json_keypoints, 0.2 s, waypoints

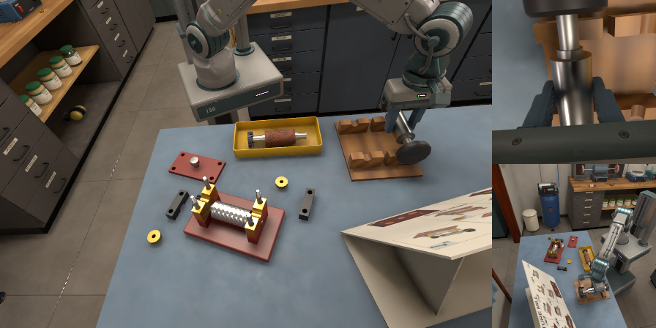R 610 320 73, 0 0 -100, -32 -95 0, 39. Camera 947 -120 548, -62 11 -77, 32 94 -12
{"arm": {"points": [610.1, 320.6, 193.3, 620.0, 348.0, 73.2, 600.9, 292.3, 73.4]}}

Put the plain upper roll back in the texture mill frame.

{"arm": {"points": [610.8, 298.2, 234.1, 618.5, 321.7, 114.2, 605.7, 274.8, 114.0]}}
